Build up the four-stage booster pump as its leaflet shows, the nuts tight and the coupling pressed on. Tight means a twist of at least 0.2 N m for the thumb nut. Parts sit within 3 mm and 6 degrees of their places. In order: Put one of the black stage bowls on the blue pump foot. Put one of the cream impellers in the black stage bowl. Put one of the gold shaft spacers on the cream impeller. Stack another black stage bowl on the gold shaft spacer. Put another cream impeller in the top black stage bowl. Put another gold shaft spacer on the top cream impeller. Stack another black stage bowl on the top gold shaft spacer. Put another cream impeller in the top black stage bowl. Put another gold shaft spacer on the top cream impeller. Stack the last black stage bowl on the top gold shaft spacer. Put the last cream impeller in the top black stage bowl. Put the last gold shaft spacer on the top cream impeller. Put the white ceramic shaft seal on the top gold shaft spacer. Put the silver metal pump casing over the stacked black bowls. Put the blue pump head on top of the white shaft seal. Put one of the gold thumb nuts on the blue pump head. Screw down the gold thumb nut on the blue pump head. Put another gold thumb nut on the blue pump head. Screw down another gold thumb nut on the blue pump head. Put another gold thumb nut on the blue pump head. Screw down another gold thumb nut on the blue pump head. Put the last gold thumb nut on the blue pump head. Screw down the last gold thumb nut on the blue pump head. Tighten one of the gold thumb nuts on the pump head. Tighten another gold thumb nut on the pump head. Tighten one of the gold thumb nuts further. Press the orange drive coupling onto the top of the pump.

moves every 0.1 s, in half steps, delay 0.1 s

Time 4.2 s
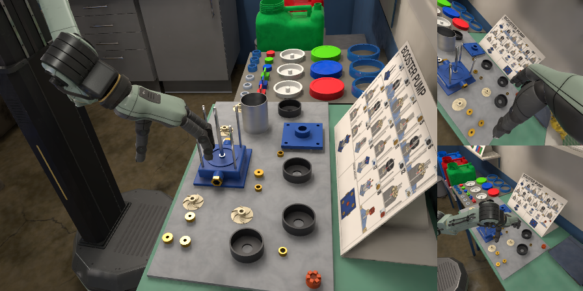C537 R466613399500600500599500511115t519487648i527625649m505626650r484626645e405598459

R533500538499490498500 B504500476
R535500539502490499500 B505500476
R536500541502490499500 B505500476
R535500539500492500500 B504500476
R535500539500492500500 B504500475
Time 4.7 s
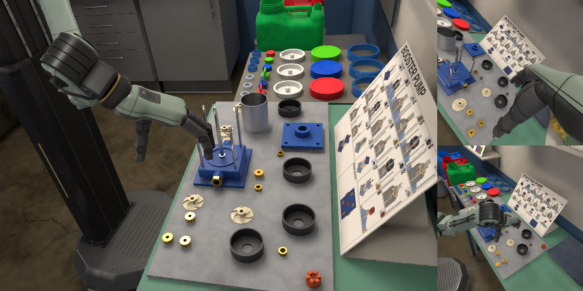C537 R466614399500600500599500512115t519487648i527625649m505626650r484626645e406599458

R533498540500490500500 B504500475
R535498539502490499500 B504500475
R538500541502490499500 B505500475
R538500541500490500500 B505500475
R538500543500490500500 B504500476
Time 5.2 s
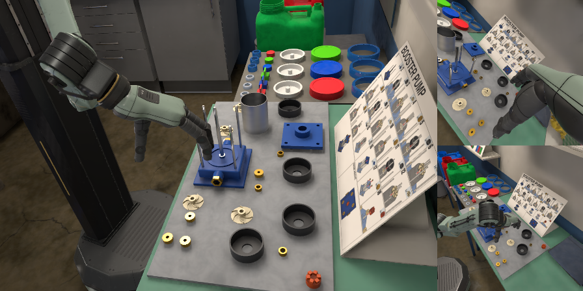C537 R465613398500600500599500511115t519487648i527625649m505626650r484626645e406601457

R536500543502490499500 B504500476
R534500542502490499500 B505500475
R535500539499490498500 B505500475
R537500539499490498500 B504500476
R537500539500490500500 B504500476
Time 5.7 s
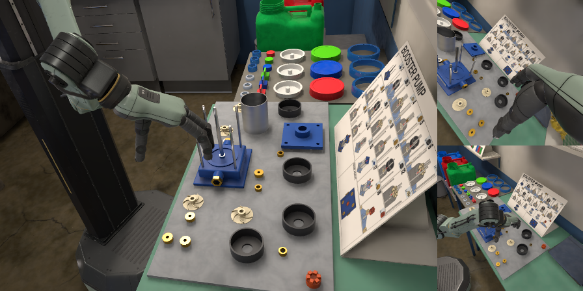C537 R465613399500600500599500511115t519487648i527625649m505626650r484626645e407603456

R533500540500490500500 B504500476
R533500540502490499500 B504500476
R535500539502490499500 B504500476
R535500539500490500500 B504500477
R535500539500490500500 B504500477
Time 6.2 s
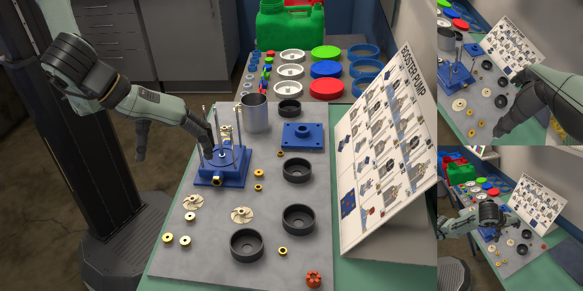C537 R465613399500600500599500511115t519487648i527625649m505626650r484626645e407605455

R535500539500492500500 B504500477
R535500538500492500500 B504500478
R535500538502490499500 B504500478
R532500536502490499500 B504500478
R531500534500492500500 B504500479
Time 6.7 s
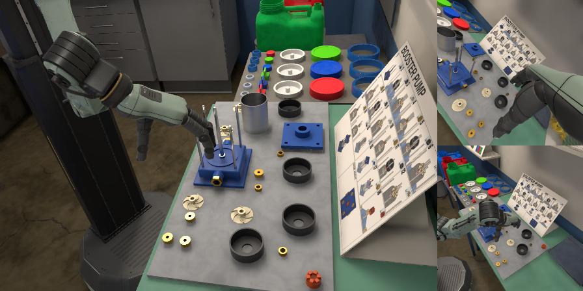C537 R466613399500600500599500512115t519487648i527625649m505626650r484626645e407606454

R532500536500492500500 B504500479
R532500536500492500500 B504500479
R530500535502492499500 B504500480
R529500533502492499500 B503500481
R529500533500492500500 B503500481
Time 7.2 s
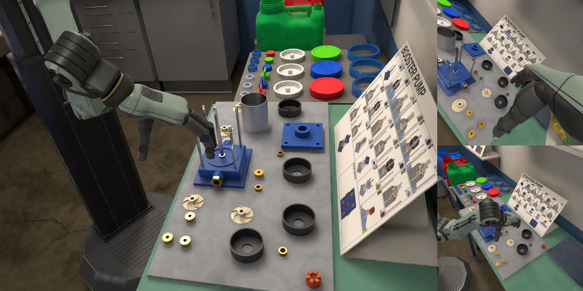C537 R466614400500600500599500512115t519487648i527625649m505626650r484626645e407607453

R529498533500492500500 B503500481
R528498531499492498500 B503500482
R528500531499492498500 B503500483
R526502530502492499500 B503500483
R525500528502492499500 B503500484
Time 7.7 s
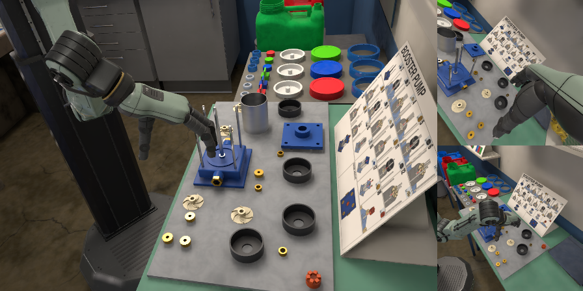C537 R467613400500600499599500512115t519487648i527625649m505626650r484626645e407609453

R525500526500494500500 B503500484
R525500528500494500500 B503500485
R523500526500494500500 B503500486
R522500525500494500500 B503500486
R520500523500494500500 B502500486
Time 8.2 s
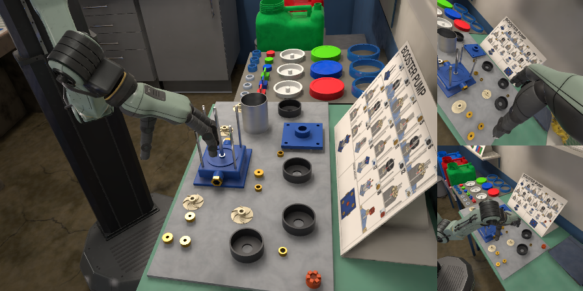C537 R468614401500600499599500513115t519487648i527625649m505626650r484626645e408609452

R519500521502494499500 B502500487
R519500521502496499500 B502500489
R519500521500496500500 B502500489
R519500521500494500500 B502500490
R516500518 B502500490
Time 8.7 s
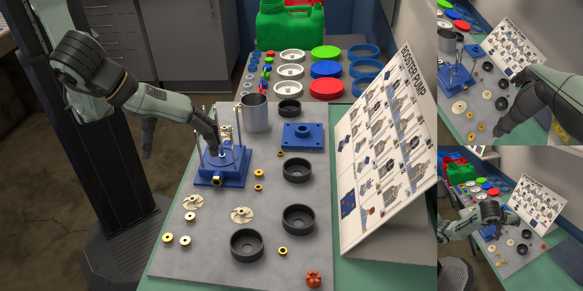C537 R468614401500600500599500513115t519487648i527625649m505626650r484626645e408610451

R515500516499496498500 B501500491
R515500514499496498500 B501500492
R513500515500496500500 B502500493
R512500513500496500500 B502500493
R512500511 B501500494
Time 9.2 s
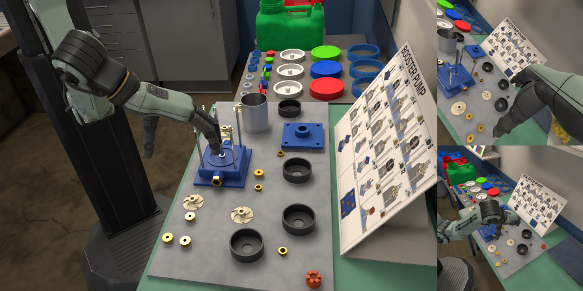C537 R469614402500600500599500514115t519487648i527625649m505626650r484626645e408610451

R509500510500498500500 B500500495
R507500510500498500500 B501500496
R507498510500498500500 B501500496
R508500506500498500500
R507500504 B500500498
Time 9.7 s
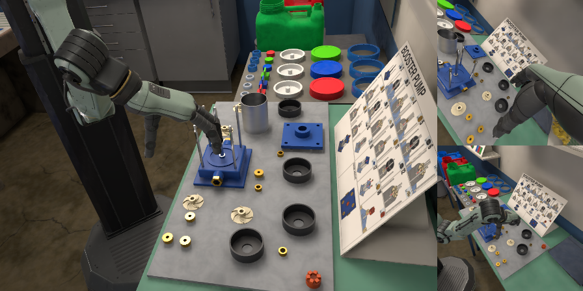C537 R470614402500600499599500514115t519487648i527625649m505626650r484626645e408611451

R506500505500498500500
R504498505
hold
R501500502
R501500502
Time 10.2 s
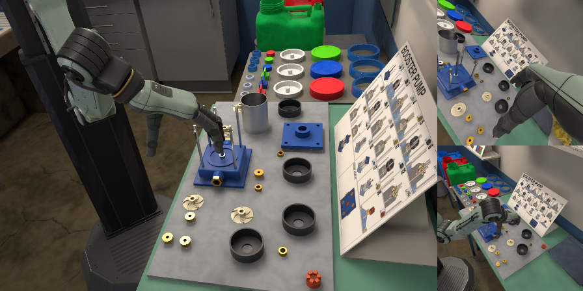C537 R471614403500600499599500515115t519487648i527625649m505626650r484626645e409611451

hold
hold
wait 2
Ri501500500r500490501
Ri502500500m502500500r500456495
Ri503500500r502427464
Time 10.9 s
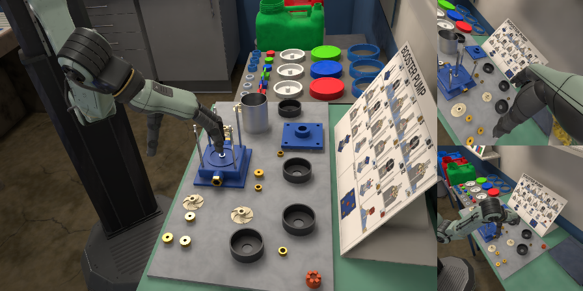C537 R471614403500600499599500515115t519487648i528625649m505626650r484624646e409611452

Rm502500500r503439441
Rr503472448
Rm501500500r501496472
Rr500500490
Rr500500495
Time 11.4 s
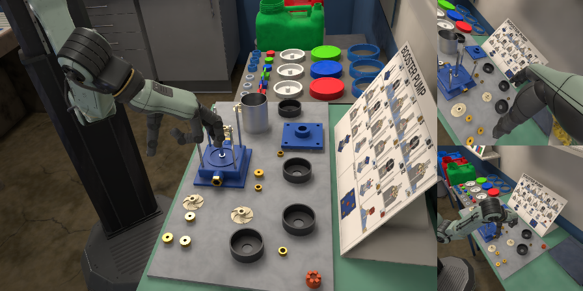C537 R471614403500600499599500515115t519487647i530625649m508626650r487548585e409611452

R503508497500504500500t500503501i500494501m500497500
R510520493500512500500t500507501i500493501m500493500
R521538487502516499500t500510501i500494500m500490500
R531556480500518500500t500506500i500496500m500495500
R539570476500518500500t500504500i500496500m500495500
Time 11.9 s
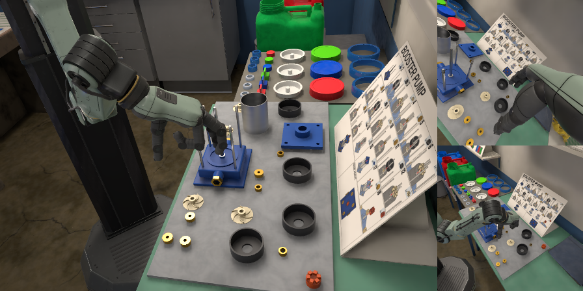C537 R472617402500600500600500509108t520492649i530618650m508621650r487548580e408612453

R542578474500518500500t500508501i500495501m500496500r500500498
R544582472498518499500t500501500i500499500m500499500r500500499
R544582472498518499500m501500500
R542582473498518499500m500501500r500500501
R544582472498518499500
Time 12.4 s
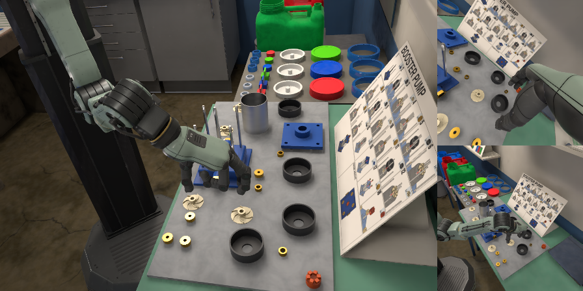C537 R485639394499600501599501490095t520499649i530614650m508614650r487548579e410613458

R542576473498518499500
R537568476498518499500
R530560480498518499500
R521550487497518497500
R512536492497516497500
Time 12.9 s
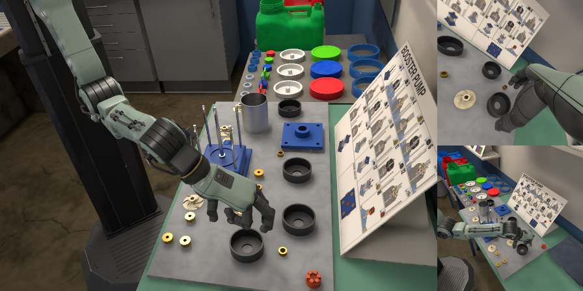C537 R495660387499600501596501473097t520498649i530614650m508615650r487548580e414612457

R505526496498512499500
R504516499
hold
R500500500
R498500501500502500500
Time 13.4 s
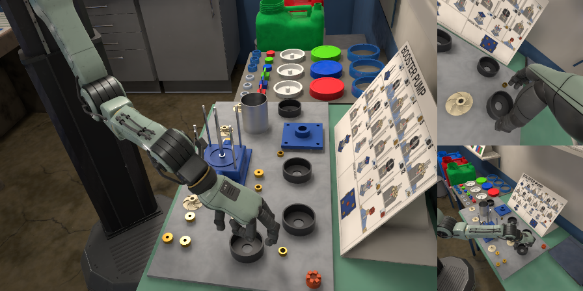C537 R497666386500600500594500465097t520498649i530614650m508615650r487548580e414613459

hold
hold
hold
hold
R500518500
R501536502
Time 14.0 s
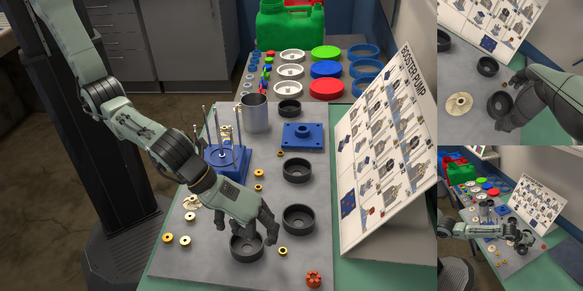C537 R497667386500600500593500464097t520498649i530614650m508615650r487548580e414613459

R501544502
R500544500
R500536500
R500524500
R500516500
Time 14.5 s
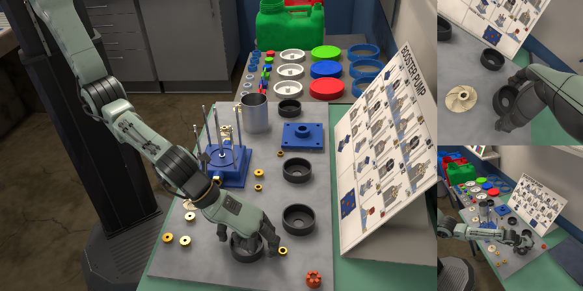C537 R497678386500600500593500464097t520498649i530614650m508615650r487548580e414613459

R500512500
R500508500
R500508500
R498508501
R498508501
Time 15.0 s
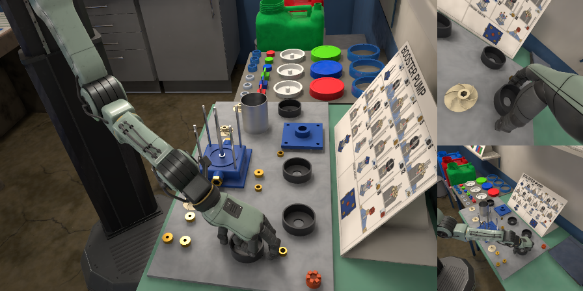C537 R497680386501600500593499464096t520498649i530614650m508614649r487548580e414613459

hold
hold
R498494501t500503500i500497500m500498501
R498482501t500506501m500496501r500500499
R500478500t500517501i500493501m500490500r500500497
R501482502t501527500i500488501m500486499r500500496
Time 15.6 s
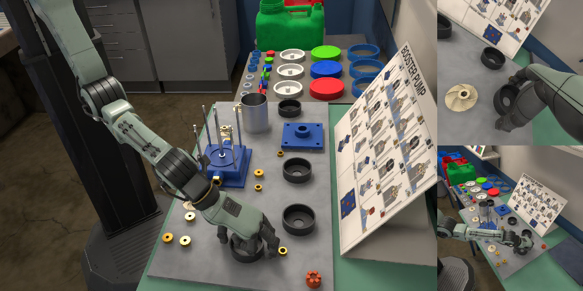C537 R497678386500600500593500464092t520501649i530612650m508612650r487548580e414613459

R501490502t500496499i500501500m500502500r500500501
R500496500t499487499m500506500
Rt499486499i500506499m500506500
Rt500494499i500502499m500502499
Rt500501500m500498500
